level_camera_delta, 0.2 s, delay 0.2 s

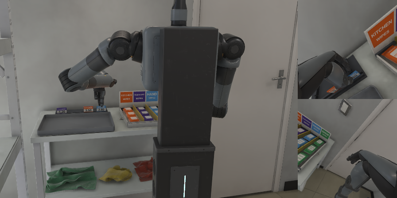R 391 259 1530, 0 100 0, -10 0 99, 96, tips 17 -13 122, 29 106 123, 6 107 125, -18 107 121. L -285 443 1656, 0 100 -1, 25 -1 -97, 17, tips 17 -30 124, 25 -64 125, 6 -64 124, -13 -40 66. Base. Camera 511, 0 24 97, 100 -2 0

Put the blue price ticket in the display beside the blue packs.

R500500500 L500518500500500500501t500500500i500499499m500500500r500500500 B500500500
